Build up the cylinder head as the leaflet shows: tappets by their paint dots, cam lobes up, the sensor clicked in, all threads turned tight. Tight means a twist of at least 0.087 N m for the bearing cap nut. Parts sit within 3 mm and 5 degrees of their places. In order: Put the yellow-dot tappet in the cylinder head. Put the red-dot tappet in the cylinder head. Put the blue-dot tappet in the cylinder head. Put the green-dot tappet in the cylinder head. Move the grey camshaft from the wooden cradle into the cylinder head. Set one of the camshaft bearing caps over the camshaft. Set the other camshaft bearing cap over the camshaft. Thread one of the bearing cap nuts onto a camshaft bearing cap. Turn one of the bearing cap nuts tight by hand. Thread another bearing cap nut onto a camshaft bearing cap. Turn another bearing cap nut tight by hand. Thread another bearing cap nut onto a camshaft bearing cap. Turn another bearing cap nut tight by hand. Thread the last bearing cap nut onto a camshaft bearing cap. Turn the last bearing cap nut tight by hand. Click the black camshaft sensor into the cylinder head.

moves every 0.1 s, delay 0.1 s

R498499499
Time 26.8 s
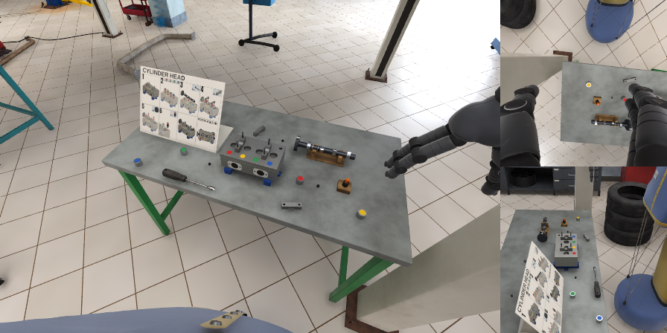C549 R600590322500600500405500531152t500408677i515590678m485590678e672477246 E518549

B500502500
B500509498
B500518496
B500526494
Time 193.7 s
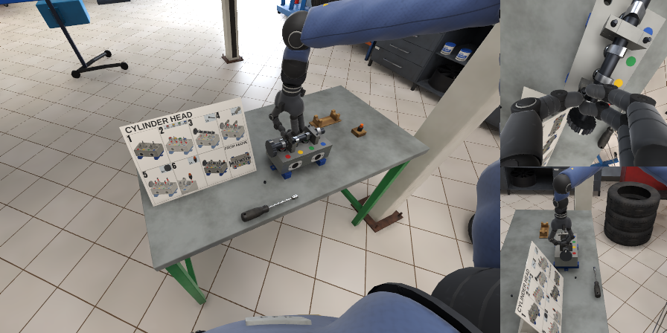C549 R533640414500600500563500423000t500487659i515512661m485504657e624521365 E488549

R499500502500550500500
R499500502500551500500
R500499502500550500500e502510501
R500500502500550500500
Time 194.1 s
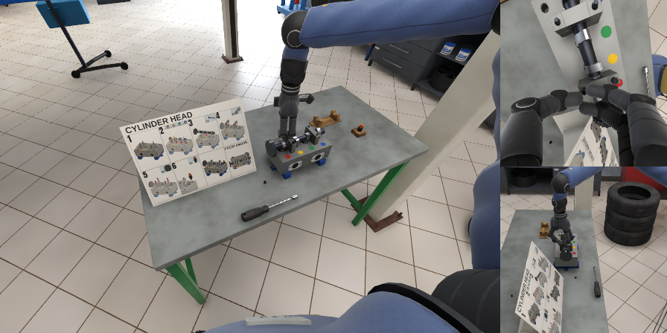C549 R533640415500600500494500400000t500487659i515512661m485503657e624526366 E488549

R501500502500549500500
R501499502500550500500e504510500
R502499501500550500500
R502500501500549500500
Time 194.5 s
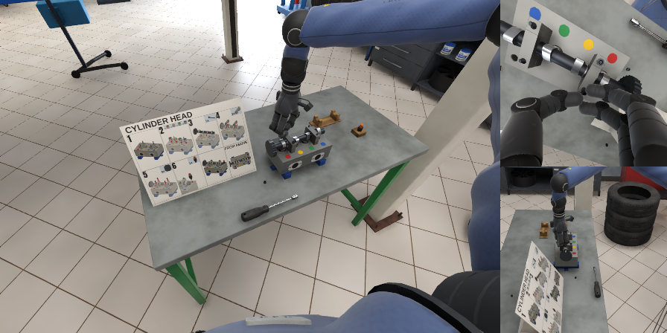C549 R533640416500600500428500431000t500488659i515512661m485503657e625529366 E488549

R502500500500550500500e502508500
R502499499500550500500
R502499499500548500500
R502500498500545500500e502503499
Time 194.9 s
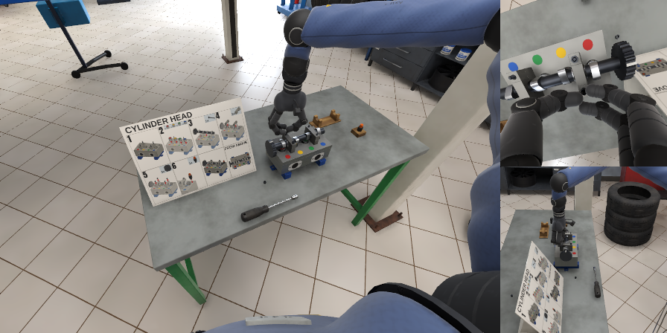C549 R535640417500600500400500498000t500487659i515512661m485503657e627532366 E488549

R502499498500545499500e500492499
R502499497500546499500e500494499
R501499497500547500500
R501499497501548500500
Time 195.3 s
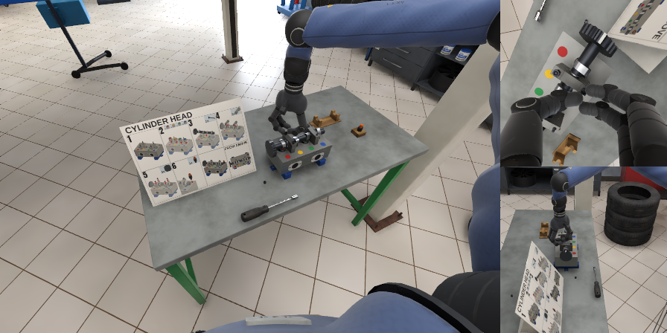C549 R536640416500600500421500561000t500487659i515512661m485503657e627531365 E488549

R501499496501548500500e504509499
R500499497500540500500e503504499
R499497498500522500500e499498500
R499496499500507500500
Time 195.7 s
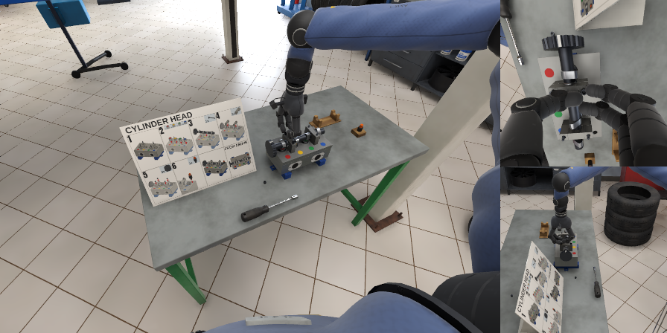C549 R537641415500600500477500597000t500487659i515512661m485503657e629534365 E488549

hold
Re499497500
hold
hold
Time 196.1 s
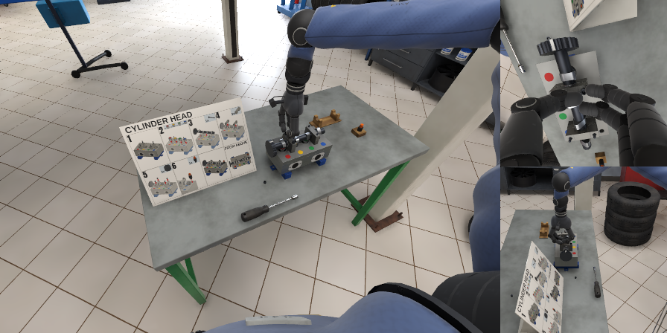C549 R537640415500600500483500599000t500487659i515512661m485503657e629532364 E488549

Rt500508496i500488493m500499500
hold
hold
R499498499t500505497i500492496e499497500
R499500499500497500500t500501499i500499499e498492500
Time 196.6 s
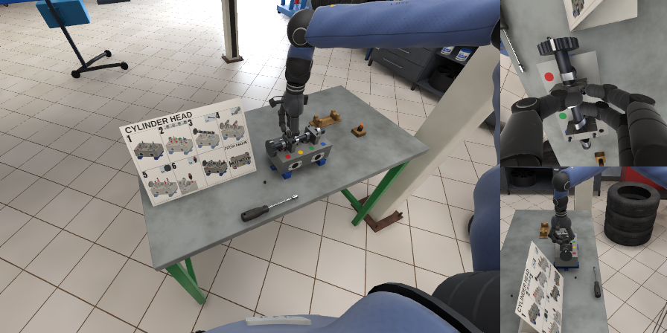C549 R537640415500600500483500599000t500487660i515512661m485503657e629531364 E488549

R499500500500482500500t500499500i500501500m500502500e496487500
R498500501500465500500t500497500i500503500m500503500
R498499501500457500500t500496500i500505500m500505500e495492501
R498499501500454500500t500494500i500505500m500509501
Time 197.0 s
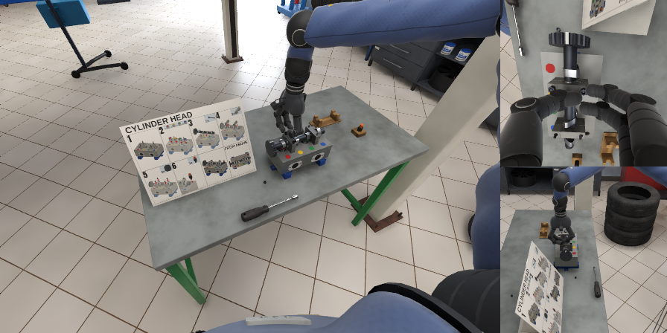C549 R536640416500600500458500591000t500486660i515512661m485504657e627526364 E488549

R497498500500452500500t500497499i500503499m500509502
R496498498500451500500t500499499i500501499m500507502e495492501
R496498496501451500500m500505502e495489500
R497498495501450500500
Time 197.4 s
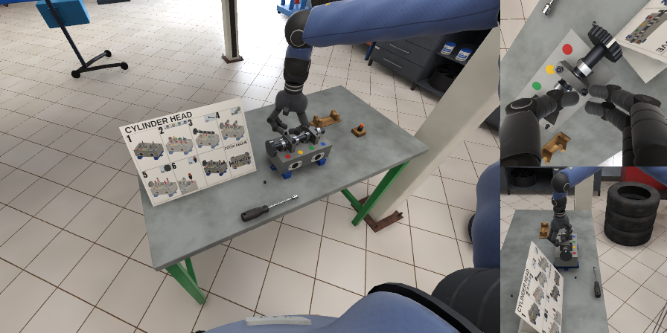C549 R535640416500600500406500533011t500482659i515517660m485514659e625522365 E488549

R499498495500450500500
R501498495500450500500e498493499
R502498496500451500500e499491498
R502497497500453500500e500493498
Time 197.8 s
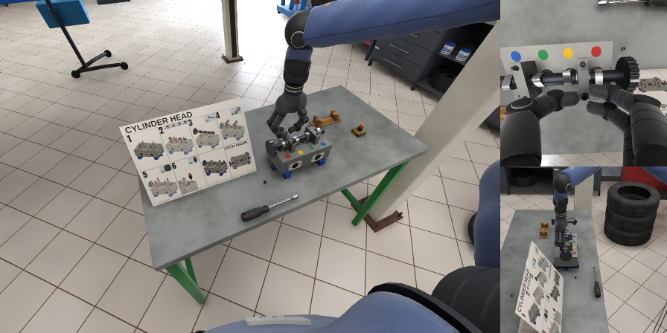C549 R535640415500600500409500459012t500482659i515516660m485516660e624518364 E488549

R502498497500455500500e503502499
R503499498500456500500
R503499500500455500500
R501498502500453500500e495492500
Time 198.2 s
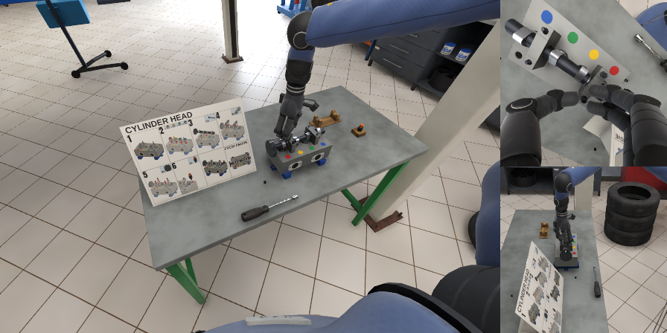C549 R537640414500600500454500411012t500482659i515516660m485516660e625517363 E488549

R499498503500453500500
R497498503501452500500
R498499502501452500500e493491501
R498498502500451500500
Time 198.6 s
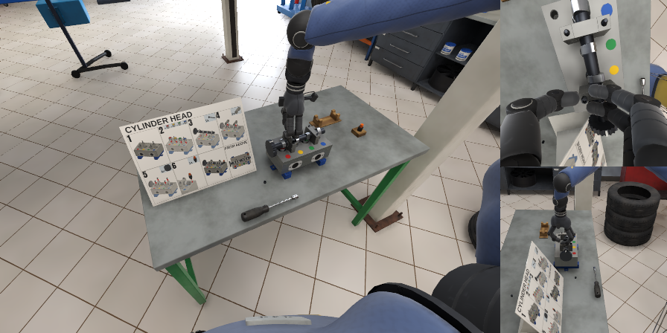C549 R537640416500600500524500403012t500482659i515516660m485516660e623513363 E488549

R497497502500450500500
R496499501500450500500e490490502
R495498501501450500500e490488501
R496498500501450500500e490489501
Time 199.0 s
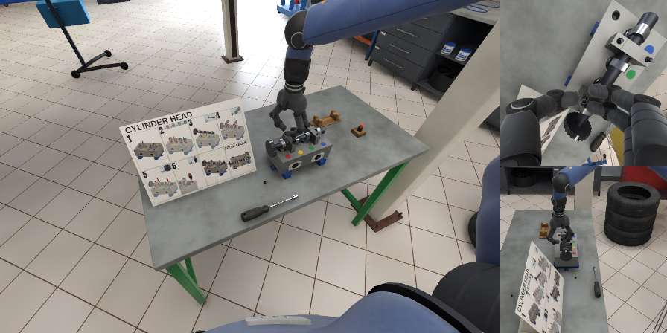C549 R535640417500600500583500444012t500482659i515516660m485516660e618508363 E488549

R496498498500450500500e491490501
R495498498500450500500e490490501
R495498498500450500500e489490501
R497499498500463500500e493493500
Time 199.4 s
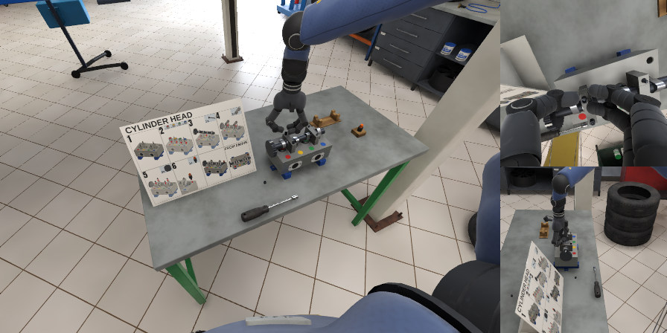C549 R534640417500600500599500516012t500482659i515516660m485516660e614502364 E488549

R499498498500483500500
hold
hold
R499499499
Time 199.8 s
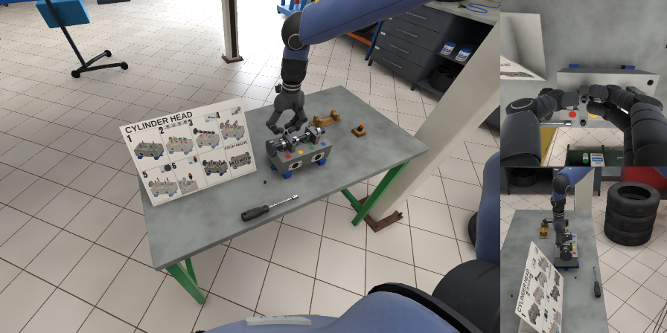C549 R534640417500600500592500539012t500482659i515516660m485516660e612499363 E488549

hold
Rt500502500i500499500
R498498498500487500500t500506500i500495500m500496501
R496498497500467501500
R495498496500459501500t500505500i500495500m500495500
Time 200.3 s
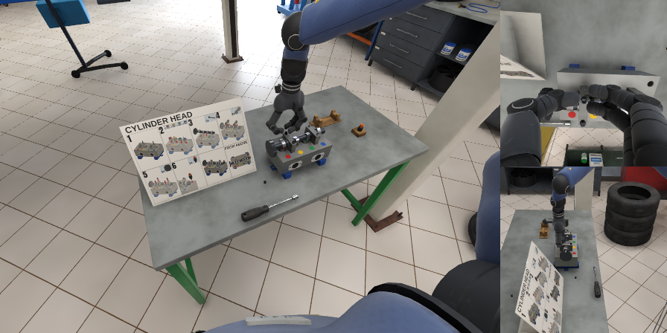C549 R533640417500600500589500546009t500484659i515515660m485515660e611499363 E488549

R497498496500469500500t500504500i500495500m500500499e499502502
R498498497500483500500t500504500i500495500e506512503
R499499498500495500500t500500499i500499499m500497498e509516503
R500500499500509500500t500504496i500496497m500492497e511521503
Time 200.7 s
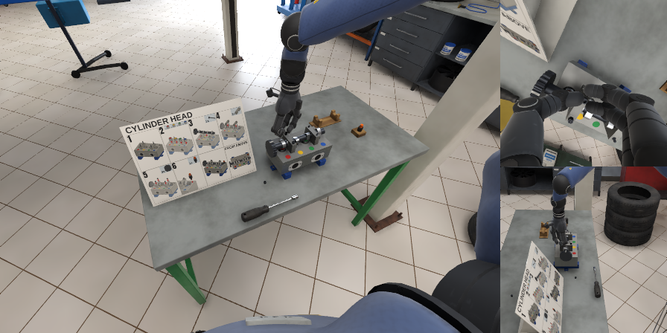C549 R532640416500600500561500579001t500489659i515510660m485514661e611499363 E488549

R501499501500528500500t500509493i500493495m500488495
R501499501500542500500t500511492i500491494m500486493
R502499501500549499500
R502499500500551499500t500512492i500495497m500484492
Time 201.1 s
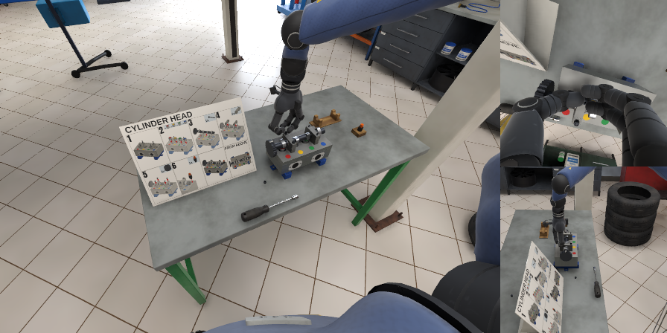C549 R533640416500600500578501562000t500490658i515505657m485514661e616505364 E488549

R502499499500552500500
R503499498501551500500i500495498e510515500
R503499497501551500500t500511493
R502499497500551500500
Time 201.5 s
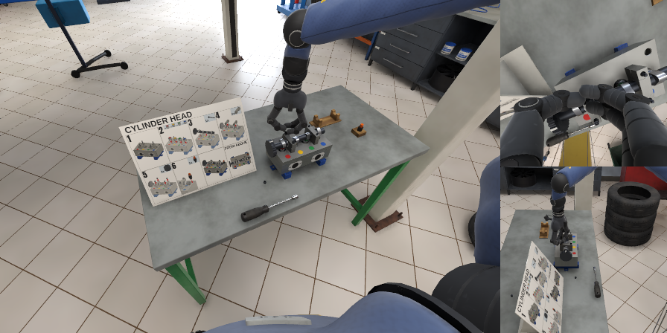C549 R534640417500600500599500484000t500491658i515503656m485514661e620511364 E488549

R501499496500551500500e506513501
R501499496500549500500e504511501
R499499495500547500500e504508500
R499499495500546500500e502505500
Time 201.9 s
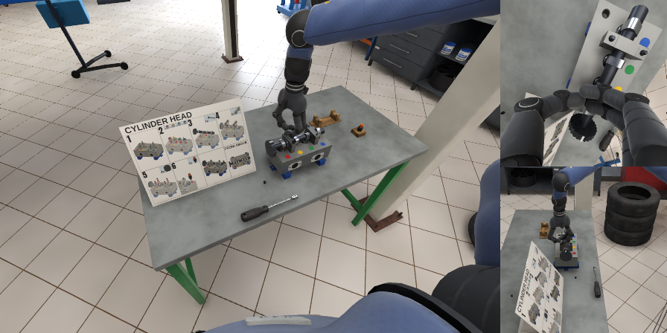C549 R536640417500600500562500422000t500492658i515503657m485515661e623516364 E488549

R498499495500547500500e501506501
R498499495500549500500t500512492i500495497m500483491e503510501
R497499495500549500500e504512501
R496499496500549500500e504512501
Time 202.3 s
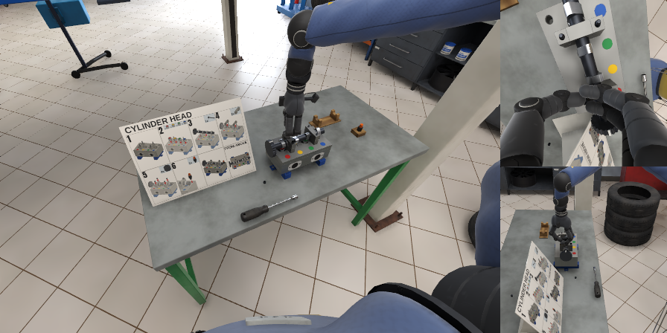C549 R537640415500600500498500400000t500492658i515503657m485514661e625518363 E488549

R495499496500549500500e501511502
R495499497500549500500e501511502
R494499497500549500500e501511502
R494499498500548500500e501510502
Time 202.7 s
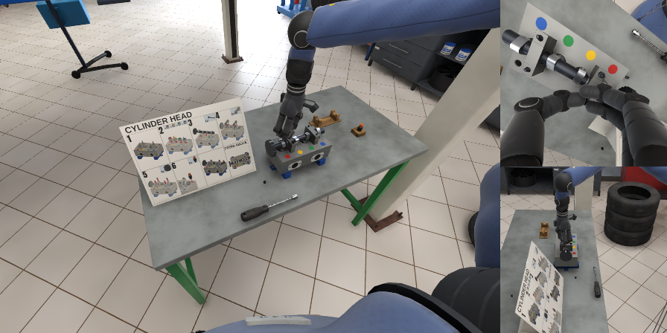C549 R537640414500600500432500426000t500492658i515502657m485514661e627522364 E488549

R494499499500549500500e501510502
R494499500500549500500m500484492e499510503
R494499501500549500500t500508494i500499499m500487494e498509503
R494499501500549500500t500499498i500507502m500495497e498510503
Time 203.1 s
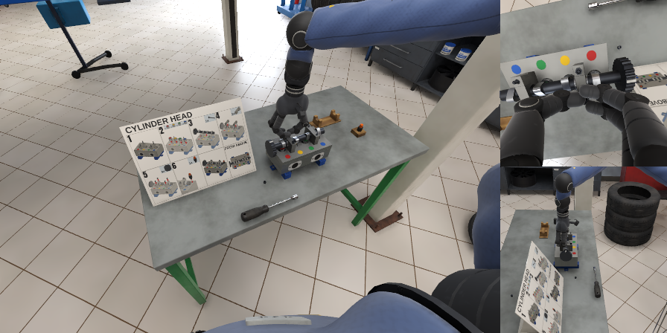C549 R535640413500600500401500488000t500491658i515502657m485514661e627526364 E488549

R496499502500531500500t500492500i500513503m500501498e499507502
R500499502500494500500t500491501i500512503m500503499e500501500
R503499501500464500500t500492502
R503498500500453500500t500496501
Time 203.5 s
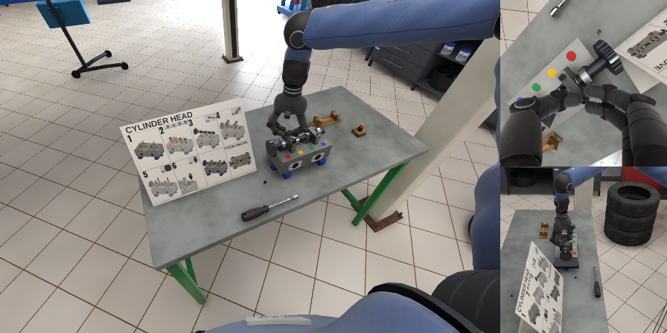C549 R534640413500600500403500524006t500485658i515512659m485514660e627527365 E488549

R502497500500452500500t500499500e500494499
R502498500500452500500t500501500i500501500
R502498501501452500500t500501500e498491499
R502499502501452500500
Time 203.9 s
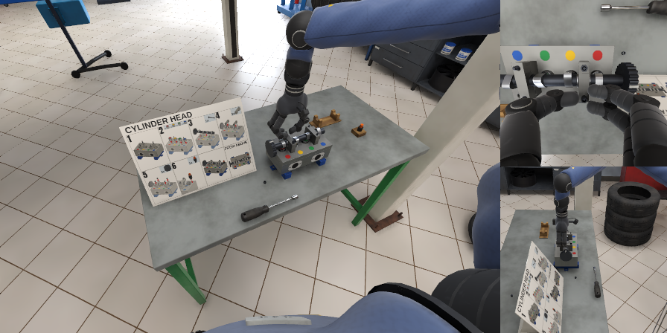C549 R536640413500600500411500455012t500482659i515516660m485516660e627525364 E488549

R501498502500452500500
R500499502500452500500e497493500
R499498502501453500500
R499498502501453500500
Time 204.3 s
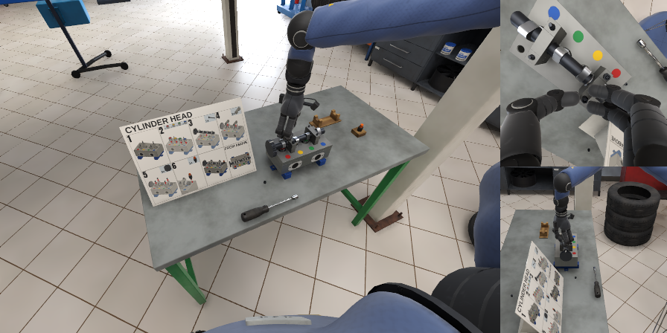C549 R537640415500600500463500407011t500482659i515516660m485516660e626520363 E488549

R499498502500452500500e495493501
R498498502500452500500
R497498502501452500500
R497499501501452500500e491491502
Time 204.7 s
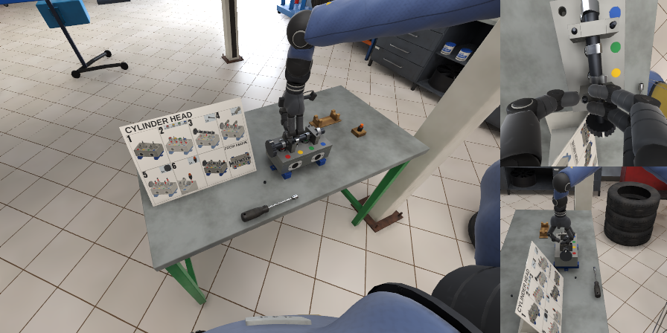C549 R536640416500600500533500405011t500482659i515516660m485516660e624516364 E488549

R496499501500451500500
R495498501500451500500
R496498500501450500500e492491501
R496498499501450500500e491490501
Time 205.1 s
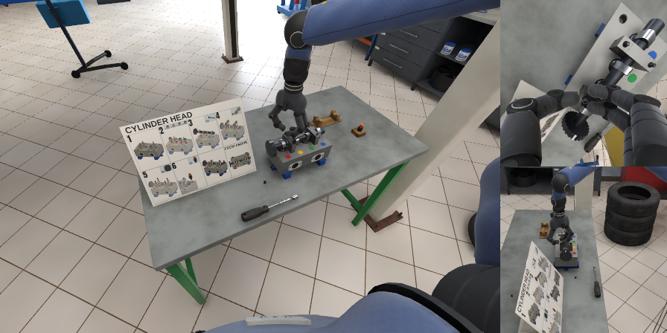C549 R535640417500600500587500451011t500482659i515516660m485516660e620512364 E488549

R495498498500450500500e491489501
R496499497500450500500e491490501
R496498497500450500500e492490500
R496498497500450500500e492490500
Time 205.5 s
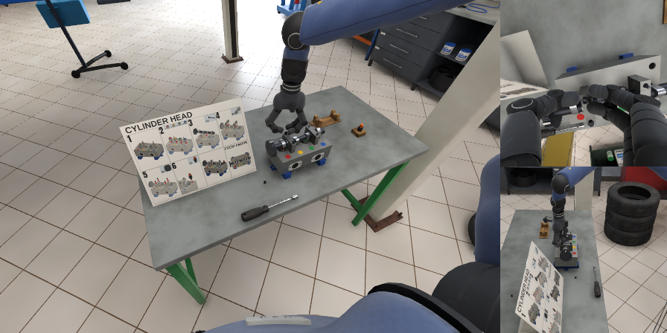C549 R534641417500600500597500524011t500482659i515516660m485516660e616506364 E488549

R497498496500451500500e493490500
R498497497500467500500e495493500
R499499498500487500500
hold
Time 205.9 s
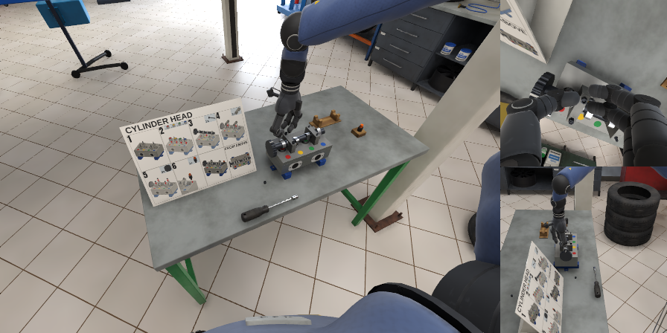C549 R533640416500600500563500578011t500482659i515516660m485516660e613502364 E488549

R499499499
hold
R499498498
hold
hold
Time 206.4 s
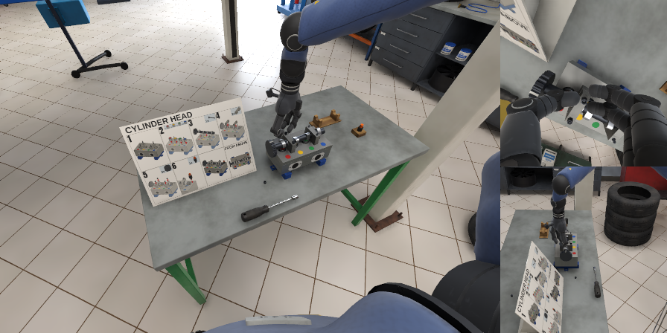C549 R532640416500600500561500579011t500482659i515516660m485516660e613501364 E488549

R499498498500503500500t500505500i500495500m500495500
R499499498500506500500e506512502
R500499498500506500500t500505500i500495500m500495500
R500499498500505500500t500504500i500495500m500500499
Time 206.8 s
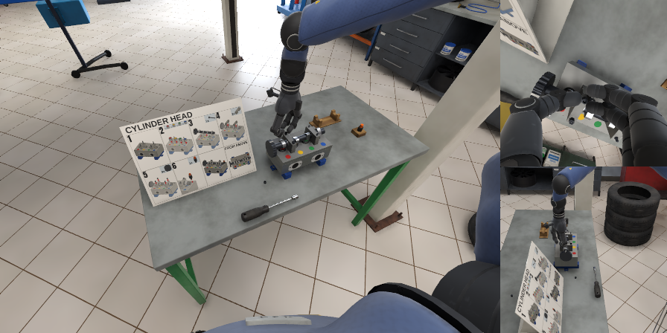C549 R533640416500600500565500576005t500486659i515512660m485515661e614503364 E488549

R499498498500505500500t500504500i500495500m500500499
R498498499500508500500t500504500
R500498500500524500500t500501498i500499499m500495498
R501498501500540500500t500505495i500496497m500490496
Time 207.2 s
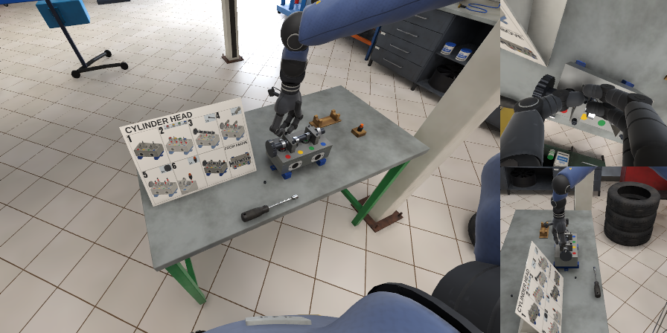C549 R533640416500600500574500567000t500490659i515507660m485516661e615504364 E488549

R503499501500549500500t500510491i500493494m500485492e508514501
R503499501500550500500t500511492i500492495
R503499500500550499500t500512492i500493496m500485492
R503499499500549499500i500495498m500484492e507514501
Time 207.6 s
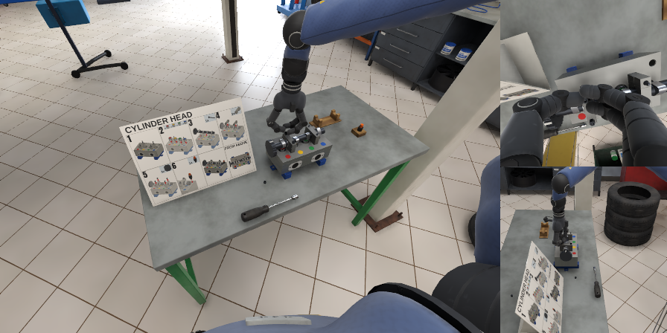C549 R534640417500600500600501502000t500490658i515503656m485515661e618509364 E488549

R503499499500550500500
R503499498500550500500t500513492
R503499497500550500500e507512500
R503499496500550499500
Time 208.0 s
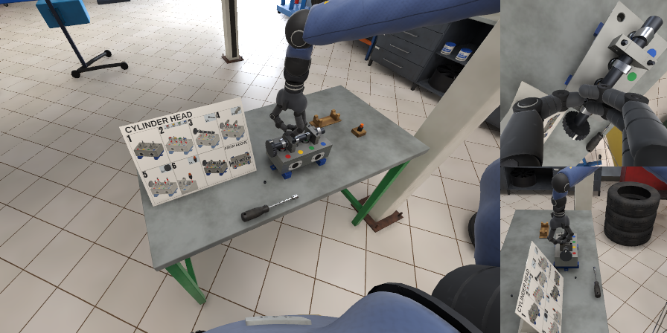C549 R535640417499600500575500434000t500490658i515502656m485515661e622515364 E488549

R502499496500549499500
R501499495500548500500e508512499
R501499495500547500500i500495497m500483491e507510499
R500499494500548500500e504510500
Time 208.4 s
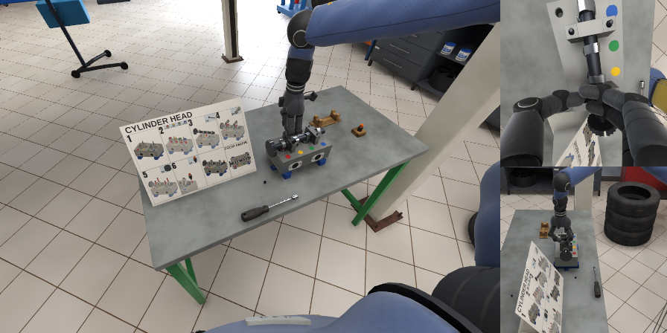C549 R537640416499600500511500401000t500490659i515502657m485515661e625519363 E488549

R499499494500548499500e505510500
R499499494500548500500e504510500
R498499494500547500500
R497500495500547500500
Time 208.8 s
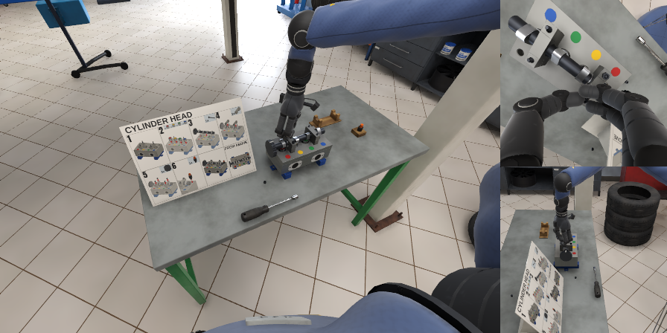C549 R537640414500600501443500418000t500490659i515502657m485515662e627522363 E488549

R497500495500548500500e501511502
R496499495499548500500e500509502
R495500496499547500500e500509502
R495500496500548500500t500511493i500496497m500486492e500510502
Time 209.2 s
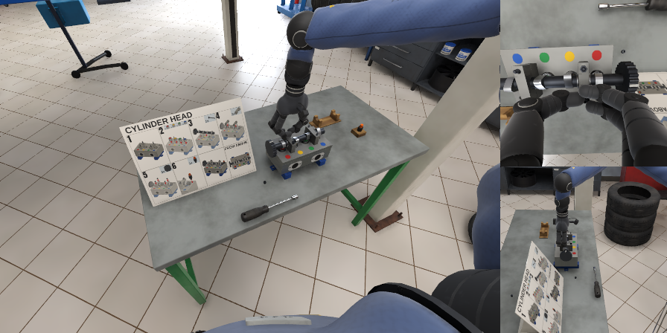C549 R536640413500600500403500475000t500490659i515502657m485514662e628526364 E488549

R495500497500548500500t500504497i500498499m500494497e498510503
R495500498500548500500t500499500i500501500m500501500e498510503
R496499498500530500500t500498500i500502500m500502500
R499499498500492500500t500496500i500504500m500504500
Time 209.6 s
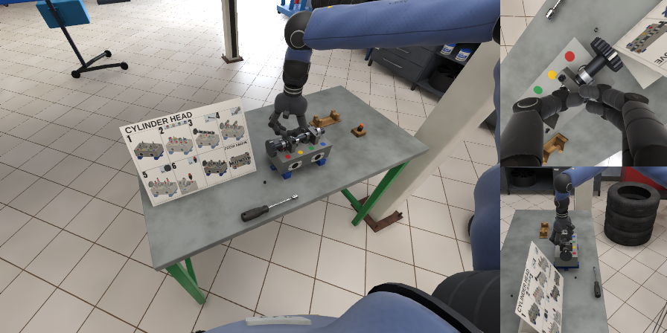C549 R534640413500600501410500543000t500489659i515502657m485515661e627529365 E488549

R502499499500463500500t500495500i500504500m500505500
R503499499500452500500t500494500i500510501m500503499e501493498
R503498500500451500500t500496500i500510502m500499499
R502497500500452500500i500508503
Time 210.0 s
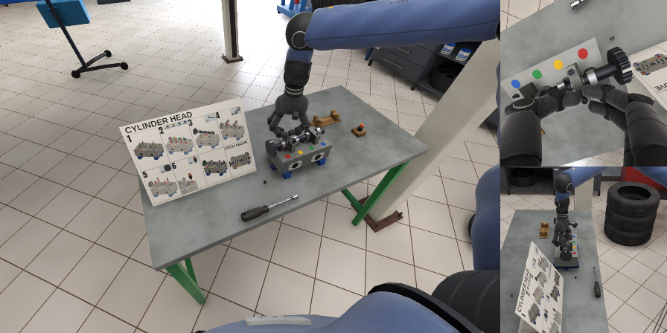C549 R535641413500600500400500493008t500484659i515509657m485519661e628528364 E488549

R502498501500452500500i500505502e500495499
R502499502500452500500
R501499502500452500500e497492500
R500498502501452500500
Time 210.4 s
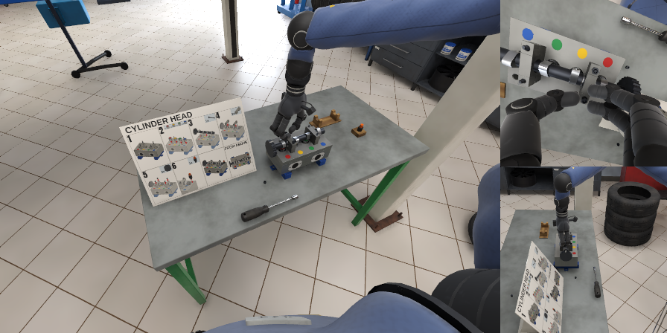C549 R536641414500600500430499429011t500482658i515515660m485517661e628525364 E488549

R500498502501453500500
R500498501500453500500e496494501
R499498502500452500500
R497498503501452500500
